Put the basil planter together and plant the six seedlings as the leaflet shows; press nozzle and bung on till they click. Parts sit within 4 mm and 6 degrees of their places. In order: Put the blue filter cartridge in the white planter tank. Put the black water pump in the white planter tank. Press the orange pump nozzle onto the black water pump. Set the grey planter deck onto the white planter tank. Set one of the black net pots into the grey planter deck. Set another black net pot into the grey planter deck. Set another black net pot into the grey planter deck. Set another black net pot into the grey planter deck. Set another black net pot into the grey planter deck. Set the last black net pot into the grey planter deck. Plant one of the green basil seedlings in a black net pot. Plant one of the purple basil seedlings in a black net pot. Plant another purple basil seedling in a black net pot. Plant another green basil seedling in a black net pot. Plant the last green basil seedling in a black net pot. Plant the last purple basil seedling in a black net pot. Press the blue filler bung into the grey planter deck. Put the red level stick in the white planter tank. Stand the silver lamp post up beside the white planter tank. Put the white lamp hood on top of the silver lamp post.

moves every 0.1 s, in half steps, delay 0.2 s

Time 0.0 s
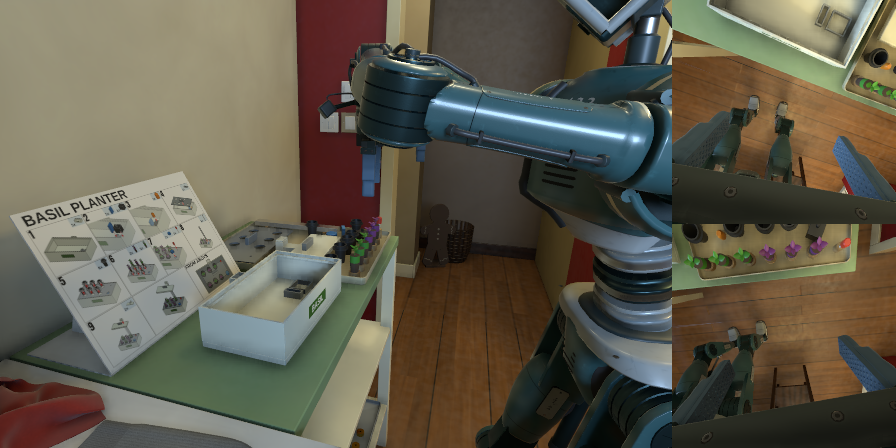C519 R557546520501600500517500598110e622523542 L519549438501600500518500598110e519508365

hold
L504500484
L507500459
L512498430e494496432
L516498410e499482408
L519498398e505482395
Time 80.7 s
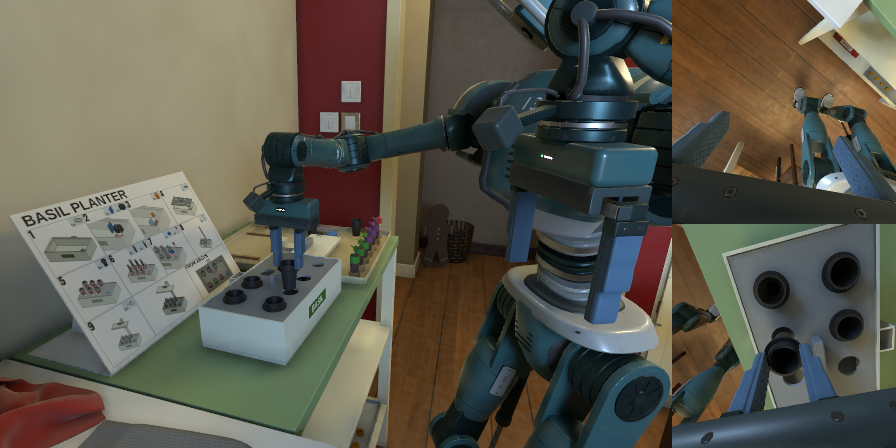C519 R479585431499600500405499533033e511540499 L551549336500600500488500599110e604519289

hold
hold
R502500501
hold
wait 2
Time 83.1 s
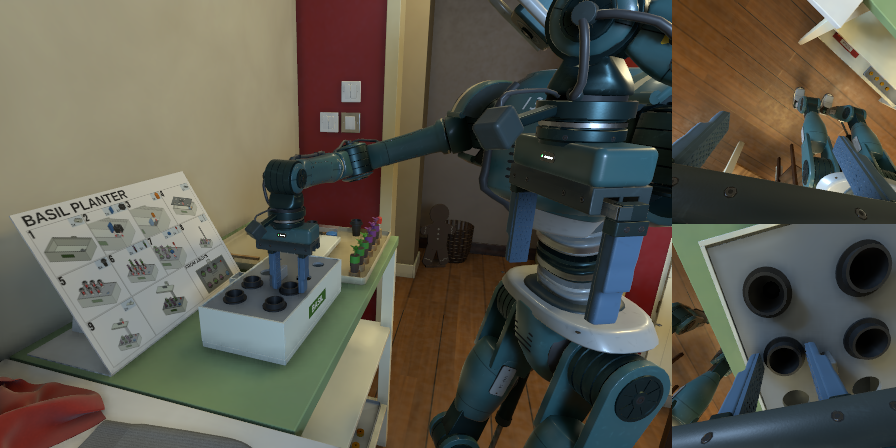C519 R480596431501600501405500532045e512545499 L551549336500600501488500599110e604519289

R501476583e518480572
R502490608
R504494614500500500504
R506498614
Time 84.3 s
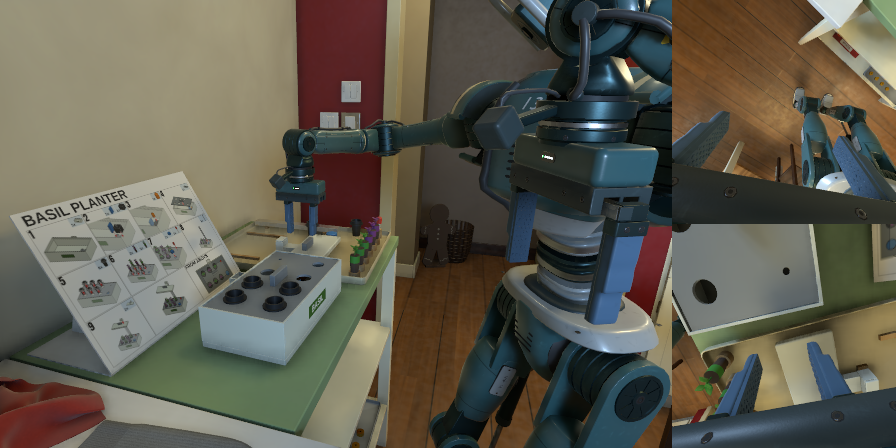C519 R481588492501600500405501532049e536536540 L551549336500600501488499599110e604519289

R504500614
R504500614
R505502616
R504502614
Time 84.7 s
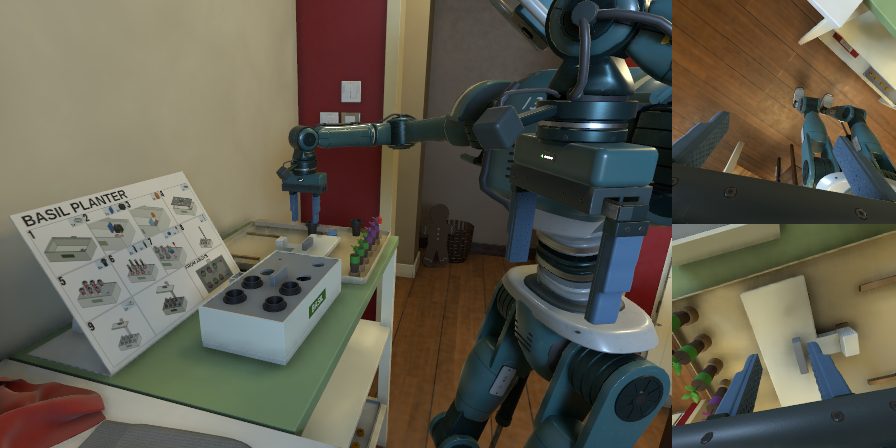C519 R482588516501600500405501532049e548532548 L551549336500600501488499599110e604519289

R504504614
R504510614
R505518612
R504530609e504496502
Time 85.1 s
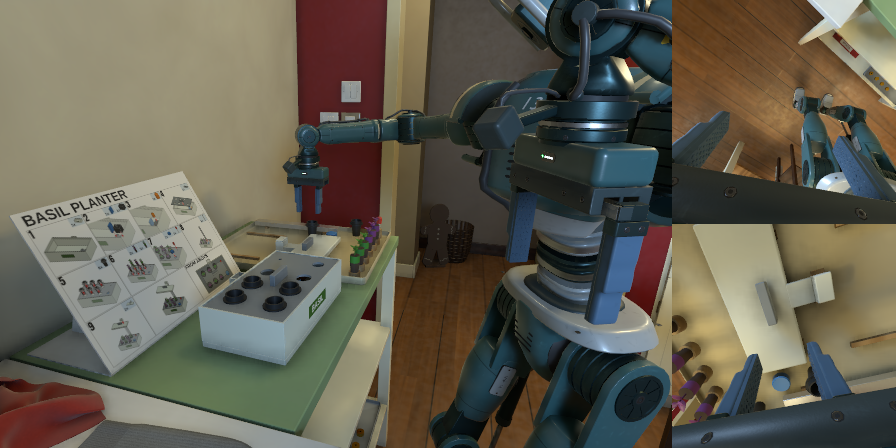C519 R482589541501600499405501533049e556529552 L551549336500600501488499599110e604519289

R504542600
R502548568
R502548537
R500530513
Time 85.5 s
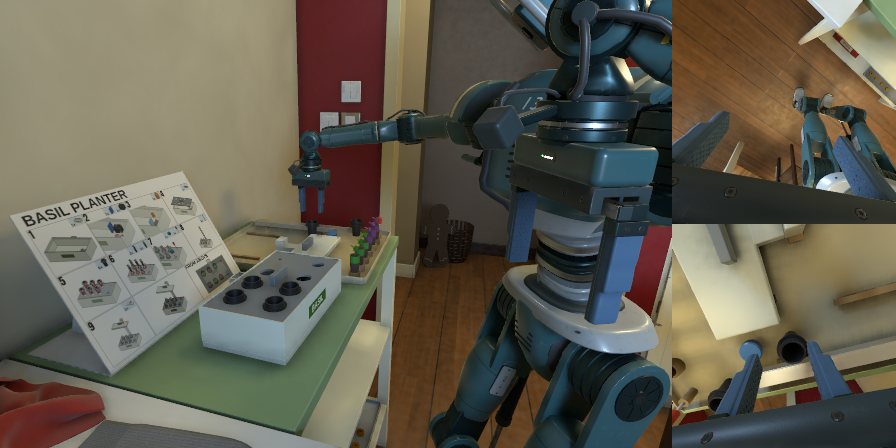C519 R483596563501600499406501533049e556529553 L551549336500600501488500599110e604519289

R501512503
hold
hold
hold
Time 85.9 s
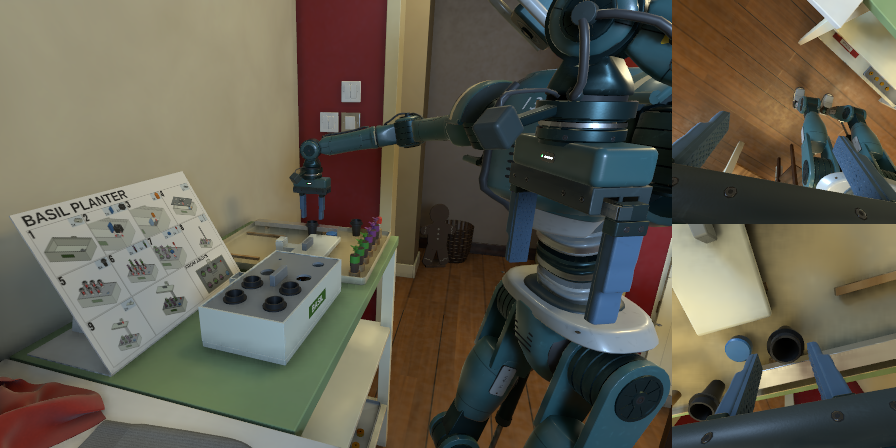C519 R483601566501600499405501533049e555531552 L551549336500600501488500599110e604519289

hold
hold
R498500499
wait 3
R498510499499502502500
R497520501
R499524502
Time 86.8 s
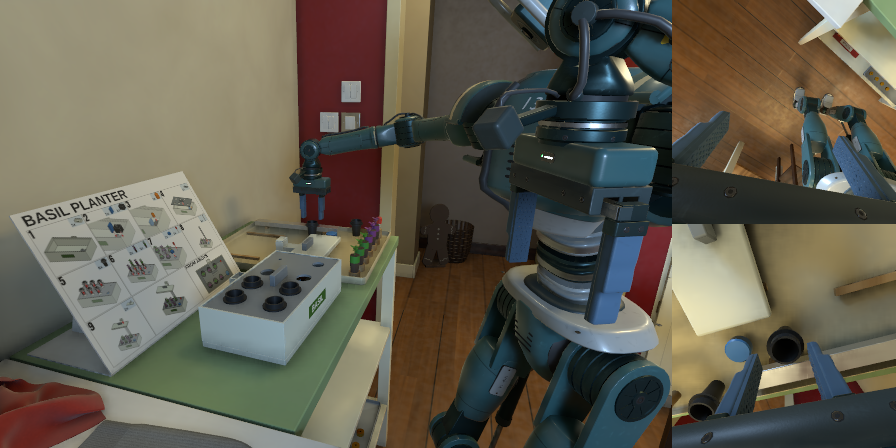C519 R483601566501600500405501533049e555531552 L551549336500600501488500599110e604519289

R499520502
R500512500
hold
hold
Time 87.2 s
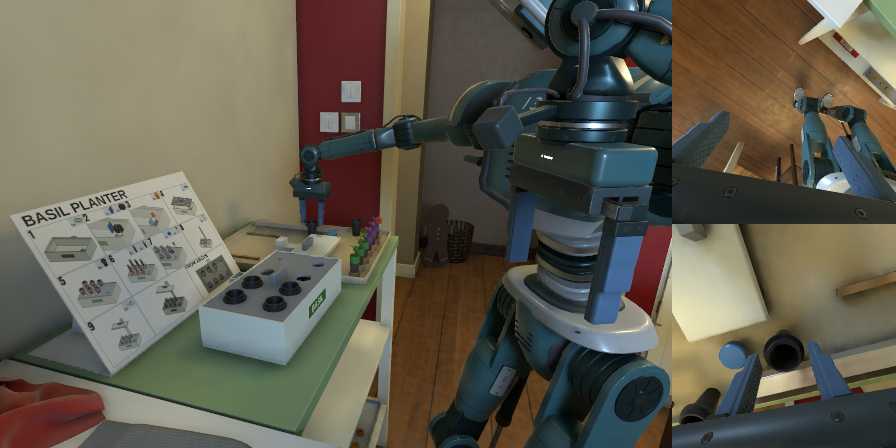C519 R483605566500600499406500534049e554533551 L551549336500600501488500599110e604519289

R500500500500498500482
hold
R500500500500500500500
hold
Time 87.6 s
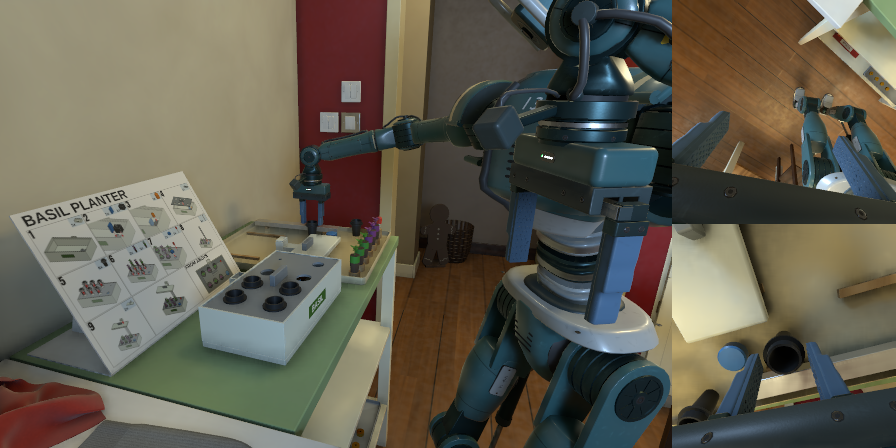C519 R483606566500600499406500533043e554533551 L551549336500600501488500599110e604519289

hold
hold
R497476492
R496452480
R492442454
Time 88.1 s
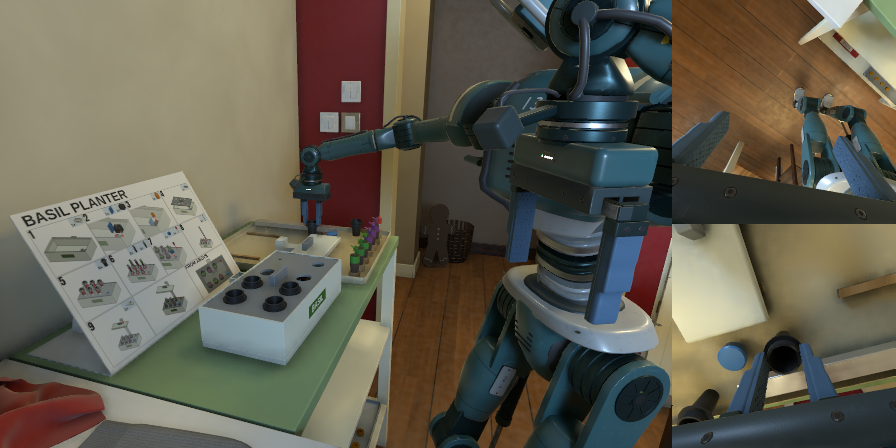C519 R483606566500600499406501533034e554533551 L551549336500600500488500599110e604519289

R487444427
R485454410
R484464403500500500500
R483472400
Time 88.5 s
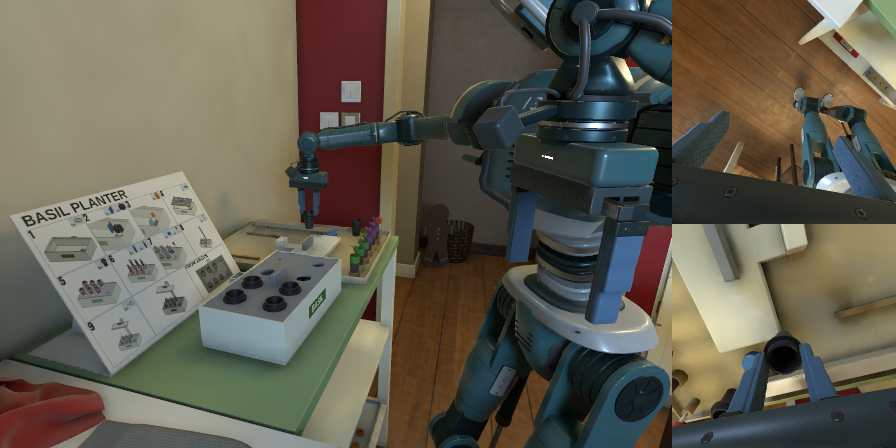C519 R481594554500600500406500533034e556530552 L551549336500600500488500599110e604519289

R484476398e470500488
R484478398
R482480397
R482484397
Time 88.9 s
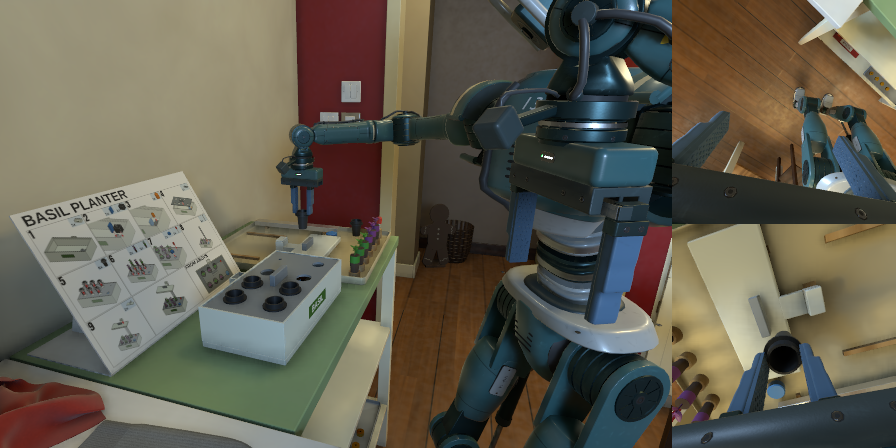C519 R477588532500600500406500533034e552530550 L551549336500600500488500599110e604519289

R483484395
R484484396
R482482397
R482482397e445502457
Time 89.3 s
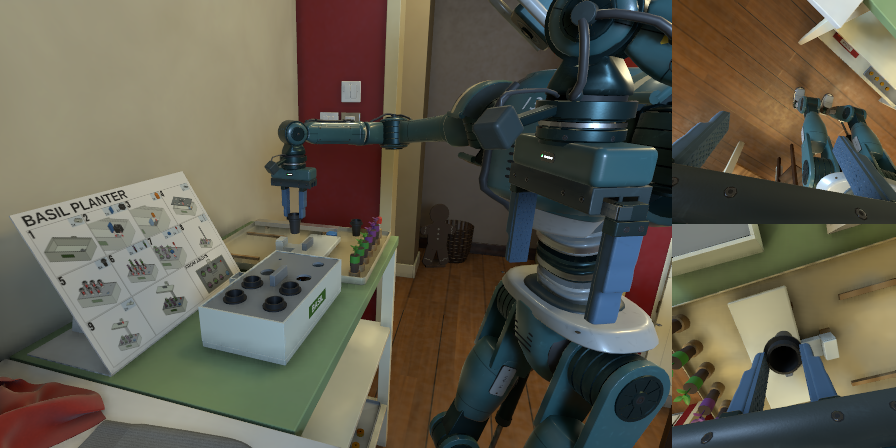C519 R474584511500600500406500533034e543532545 L551549336500600500488500599110e604519289

R483484395
R484486398
R484488396
R484490398
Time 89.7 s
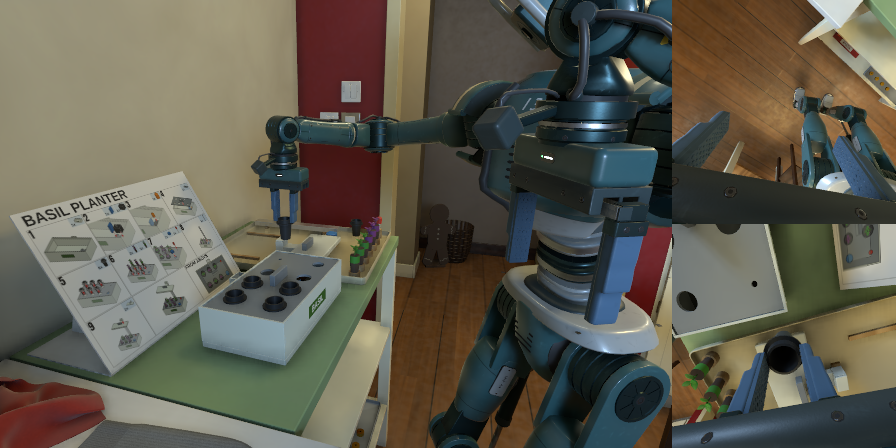C519 R471580488500600501406500533034e531533536 L551549336500600500488500599110e604520289

R484494396
R484504396
R485516405
R488528434
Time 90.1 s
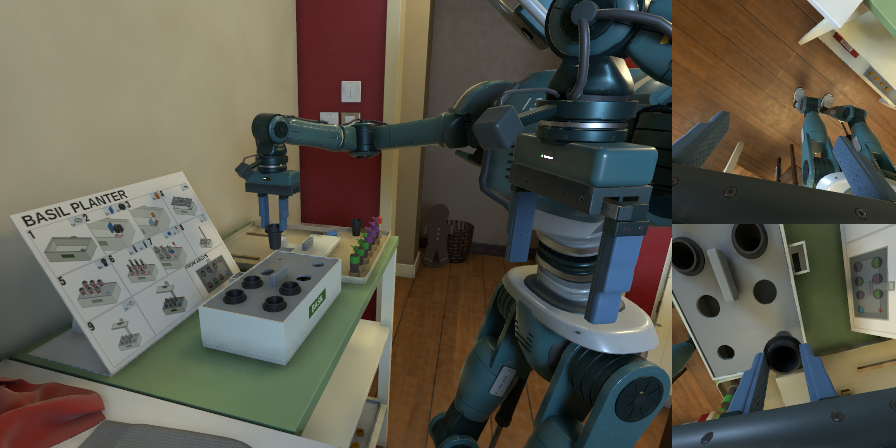C519 R467578466500600501406500533034e520535522 L551549336500600500488500599110e604520289

R495536464
R497526487500500500500
R499510497
hold
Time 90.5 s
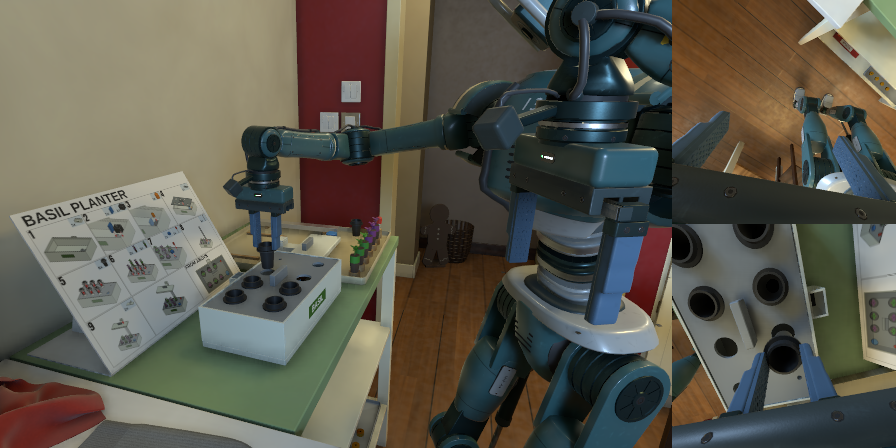C519 R465584454500600501406500533034e514538510 L551549336500600500488500599110e604520289

hold
R501514498
R501530498e502506501
R501540498
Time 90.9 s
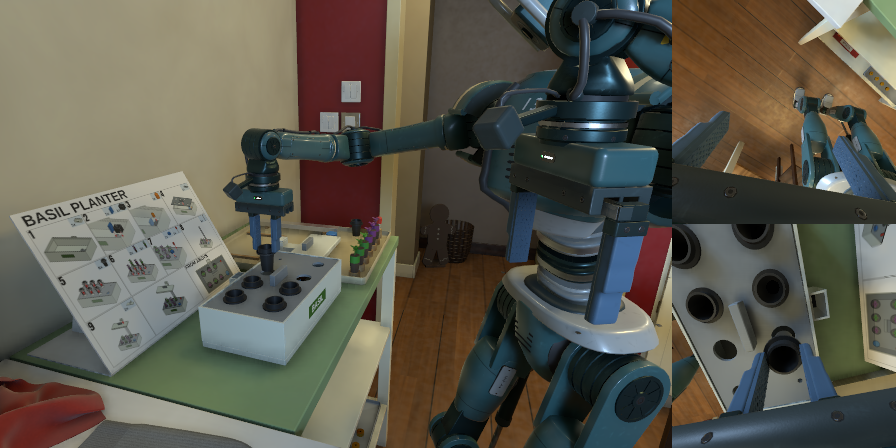C519 R465585454500600501406499533034e514538510 L551549336500600501488500599110e604520289

R500542500
R500540500
R499530502
R500516500
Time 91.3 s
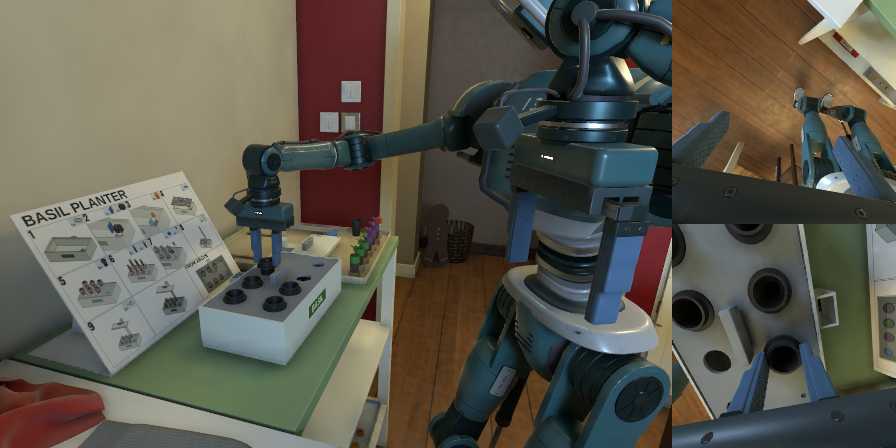C519 R465593453500600501406500533034e515541510 L551549336500600501488500599110e604520289

hold
hold
hold
R500500500500498500511
hold
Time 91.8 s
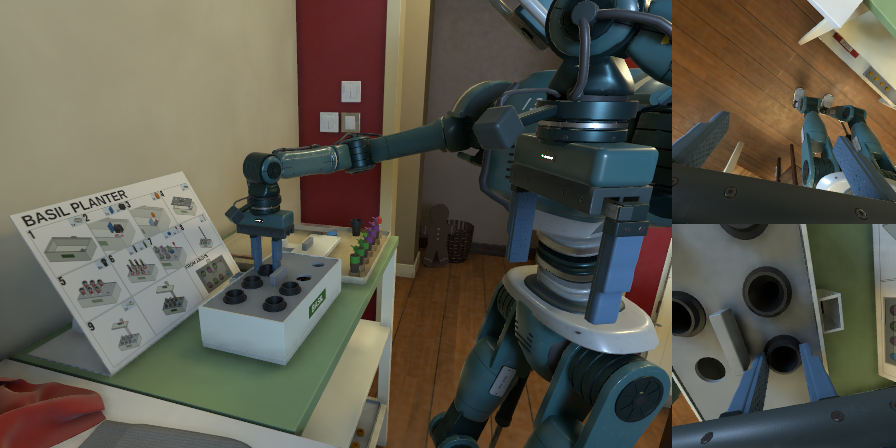C519 R465596453500600501406499533034e515543510 L551549336500600501488500599110e604520289

hold
hold
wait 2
R500476500
R504454506
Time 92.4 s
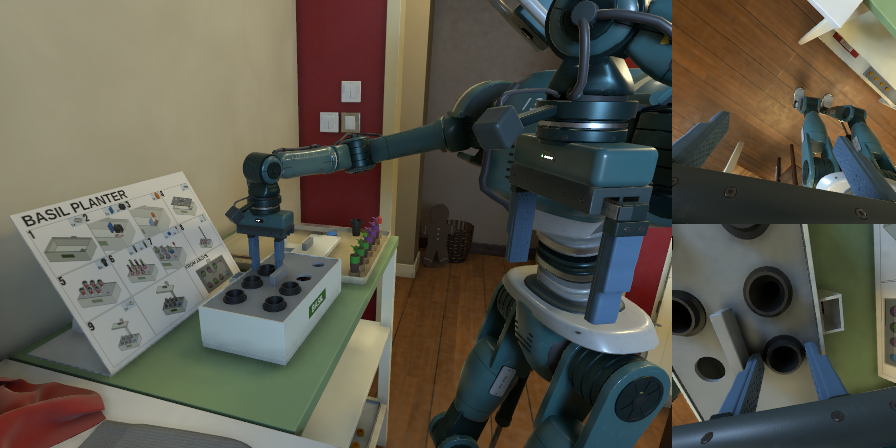C519 R465596453500600501405499532045e515543510 L551549336500600501488500599110e604520289

R516454535
R532474570
R541486592498502499500
R547494599498502499504
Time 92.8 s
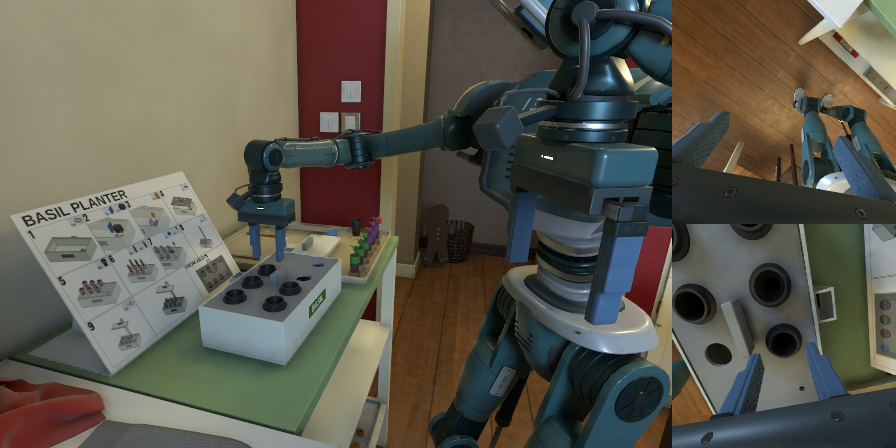C519 R467590456500600501405499532045e516540513 L551549336500600501488499599110e604520289

R547498599e562484582
R547498599
R547500599
R546500601
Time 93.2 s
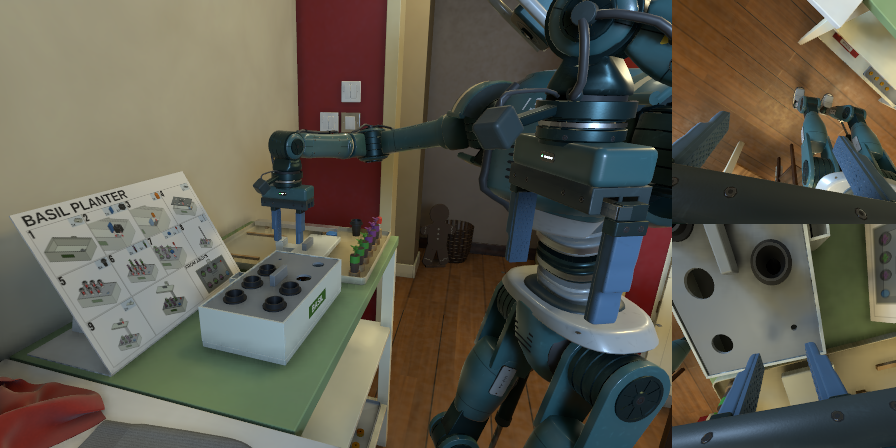C519 R476588477499600500406500533045e528538531 L551549336500600501488499599110e604519289

R546500601
R546500601
R549500600
R548500602
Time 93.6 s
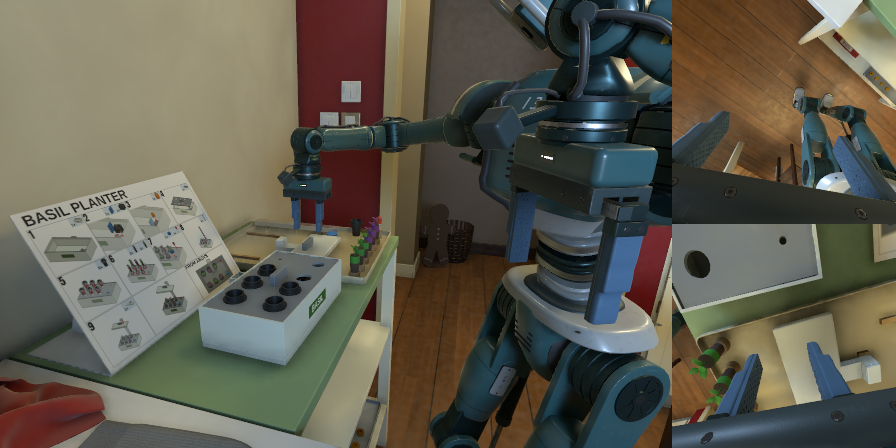C519 R486588498500600500406500533049e544534546 L551549336500600501488499599110e604519289

R546500601
R545500598
R547500599
R547500599
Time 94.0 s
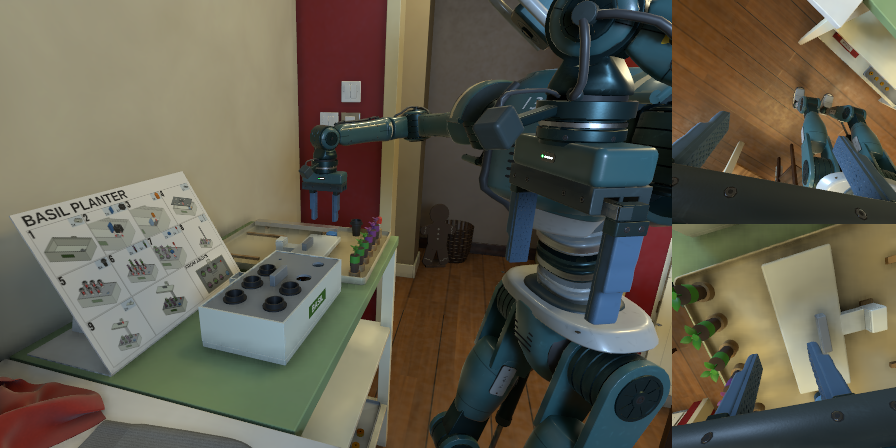C519 R496588520500600499406500533049e562526555 L551549336500600501488499599110e604519289

R546502601503500499500
R548506602e558474504
R547512599
R546518596
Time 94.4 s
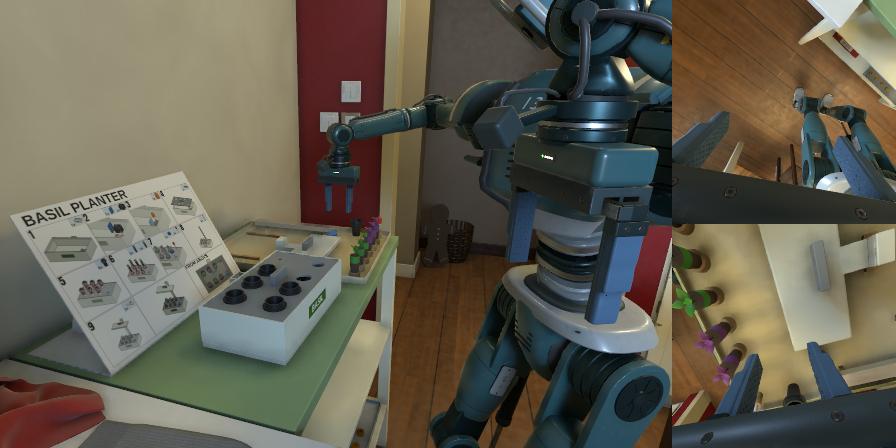C519 R507588544501600500406501533049e580517558 L551549336500600501488499599110e604519289

R545530594
R540540585
R528548561
R514546531
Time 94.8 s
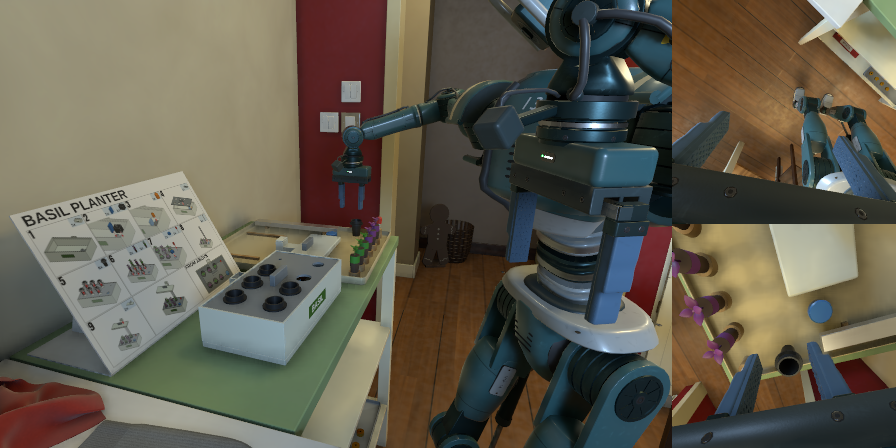C519 R515592562500600499406501533049e586514558 L551549336500600501488499599110e604519289

R505530512
hold
hold
hold
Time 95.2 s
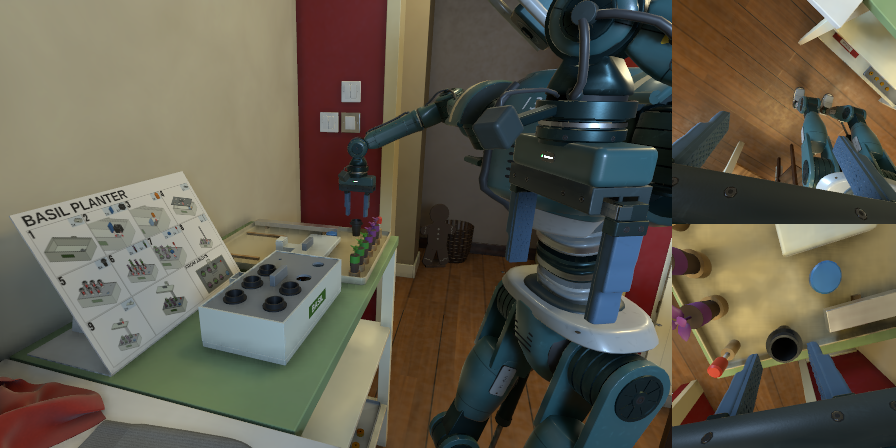C519 R519601570501600499406501533049e586514558 L551549336500600501488500599110e604519289

R498510499
R496520498
R498526499
R498524499
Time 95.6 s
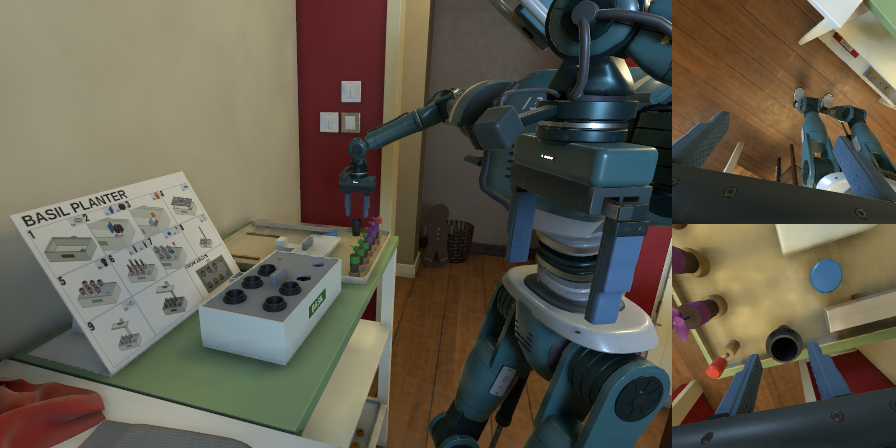C519 R519602570500600500406501533049e585514558 L551549336500600501488500599110e604519289

R501514498
hold
hold
R500500500500500500482
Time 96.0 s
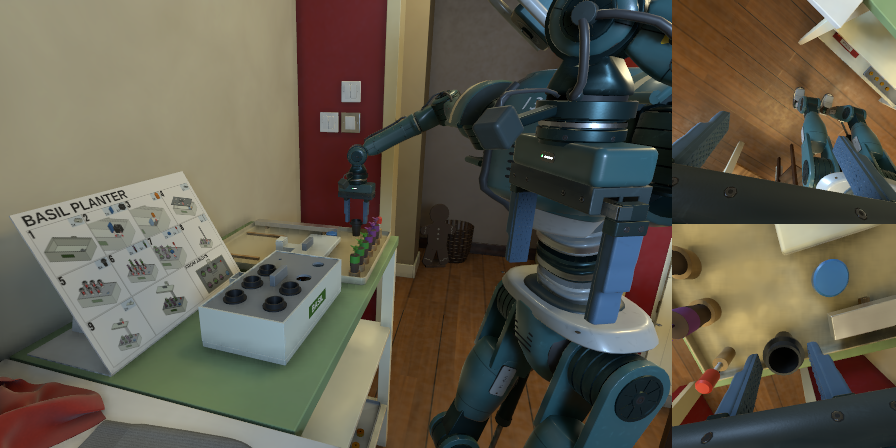C519 R519606570501600500406501533049e583515558 L551549336500600501488500599110e604519289

hold
hold
hold
hold
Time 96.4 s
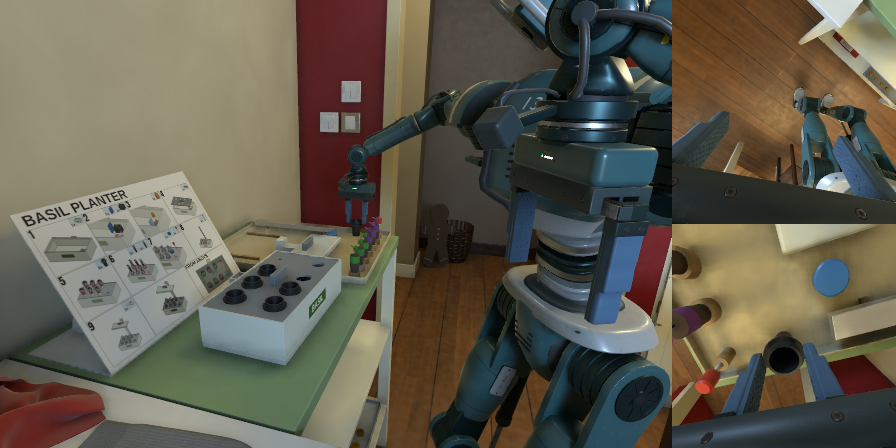C519 R519606570501600500406501533036e584515558 L551549336500600501488500599110e604519289

hold
R497476492
R494452481
R487442454
R479446425
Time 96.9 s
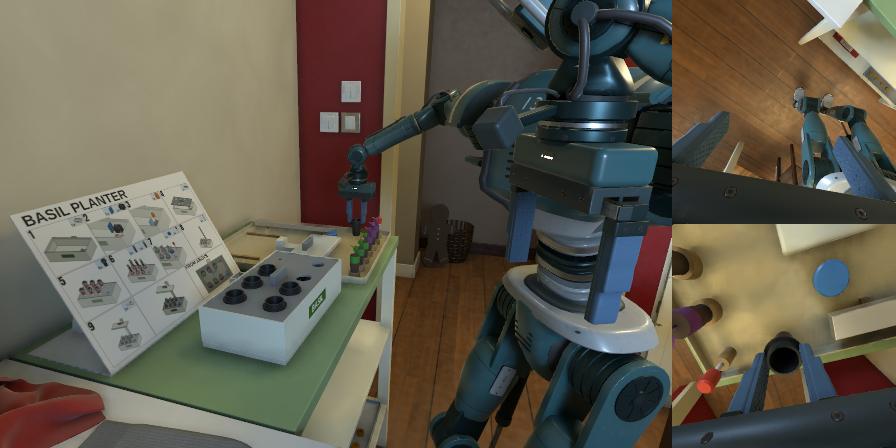C519 R519605569501600500406501533034e584515558 L551549336500600500488500599110e604519289

R474456409
R471466401
R470472398
R470478398
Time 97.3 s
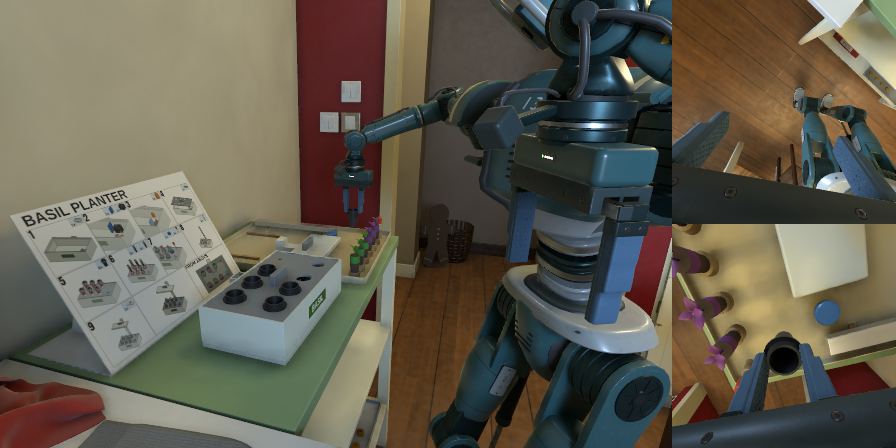C519 R514592553500600500406500533034e585514558 L551549336500600500488500599110e604519289

R471482396
R471484396
R470484398
R470484398
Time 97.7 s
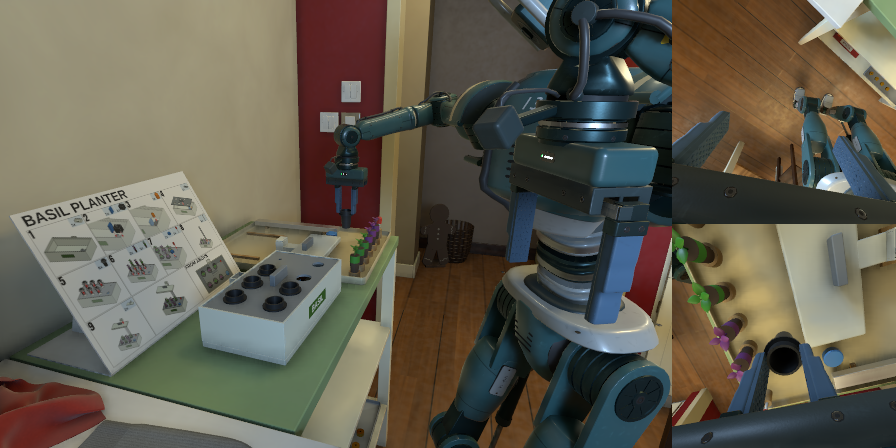C519 R509588534501600500406500533034e578517558 L551549336500600500488500599110e604519289

R471484396
R471486396e419536475
R471486396e415530469
R471484396
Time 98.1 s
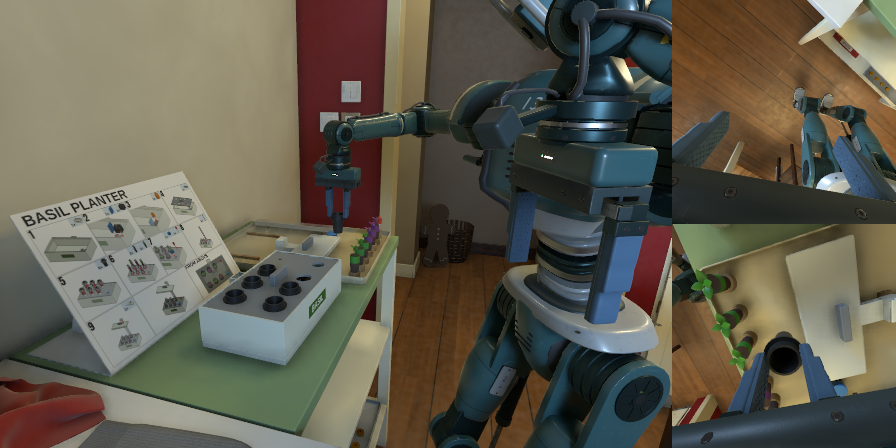C519 R503584512501600501406500533034e564525555 L551549336500600500488500599110e604519289

R471484396
R471486396497500501500
R471488396
R471488396
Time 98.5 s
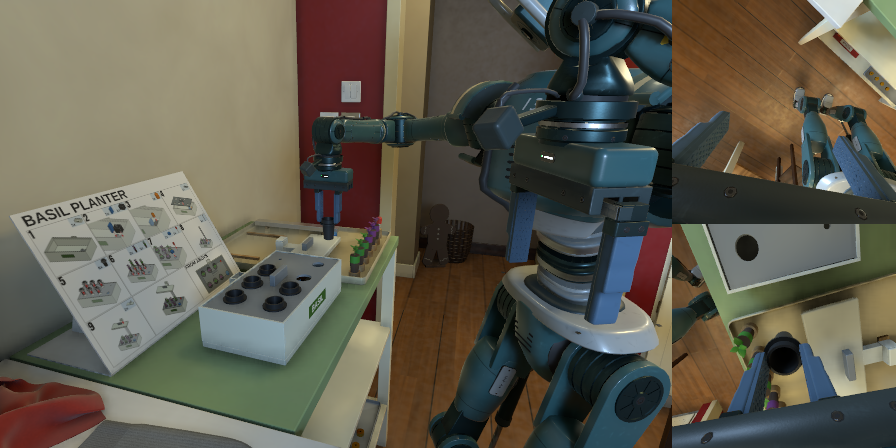C519 R497581490500600501406500533034e545532547 L551549336500600500488500599110e604520289

R472490395
R471496396
R470506398
R474516404
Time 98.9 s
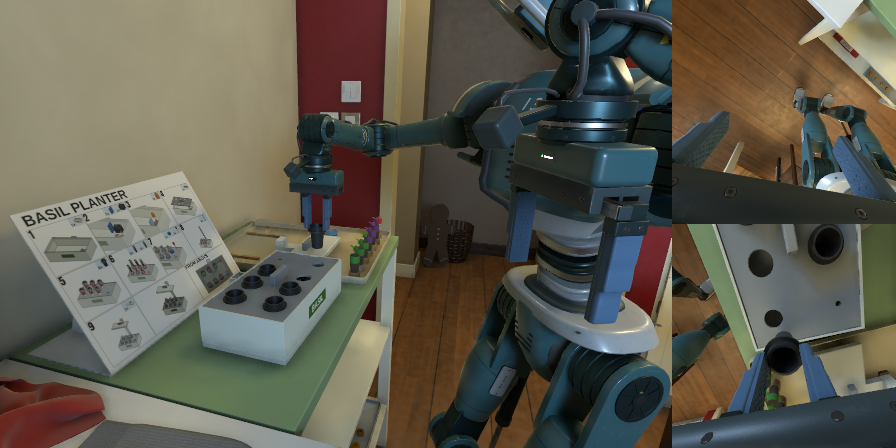C519 R491578468500600500406500533034e528536532 L551549336500600500488500599110e604520289

R482528433500500500500e469510442
R490536462e486510469
R495526487
hold
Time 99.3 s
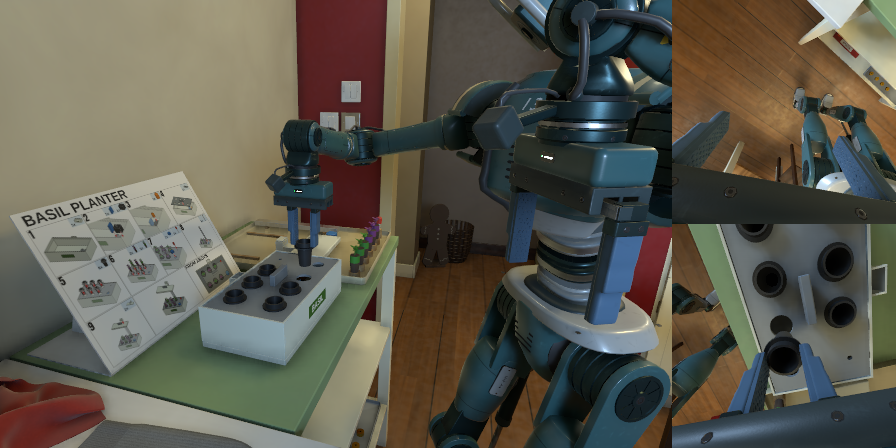C519 R486582448500600501406500533034e517539515 L551549336500600500488500599110e604519289

hold
hold
R500514500
R500530500
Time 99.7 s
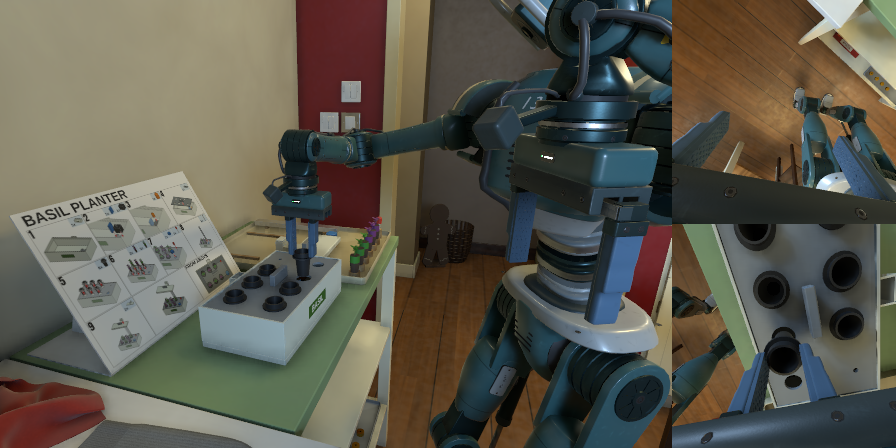C519 R485585447500600501406500533034e517540514 L551549336500600500488500599110e604519289

R502542501
R501542498
R500540500
R500530500500498500500
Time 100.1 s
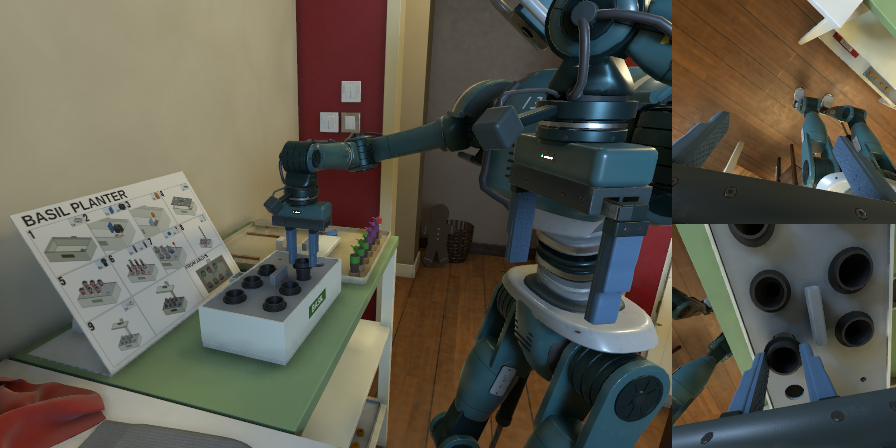C519 R485591447500600501406500533034e517542514 L551549336500600501488500599110e604519289

R502518501
hold
R500500500
hold
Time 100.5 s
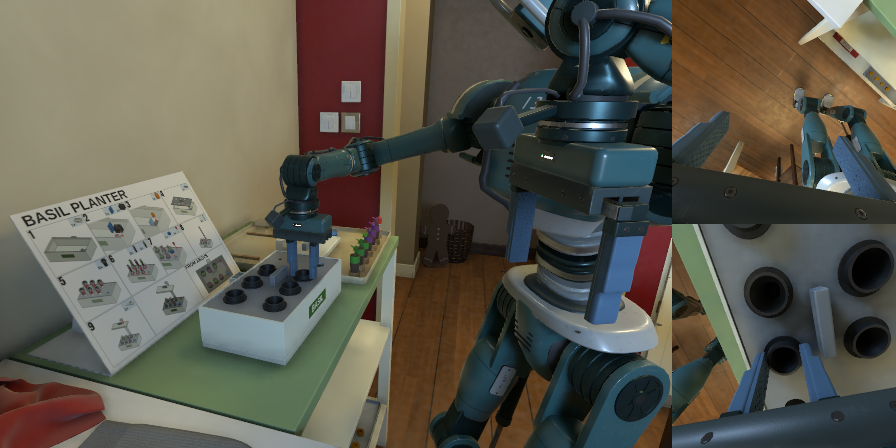C519 R485597447500600501405500532034e518545514 L551549336500600501488500599110e604519289

R500500500500500500512
hold
hold
hold
hold
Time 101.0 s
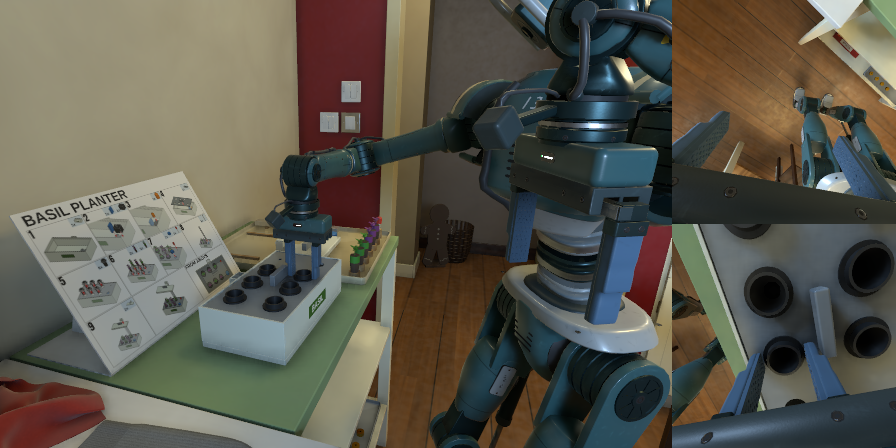C519 R485597447500600501405500532046e518545514 L551549336500600501488500599110e604519289

hold
R500478500
R501456503
R513446520
R531452542
R544466564
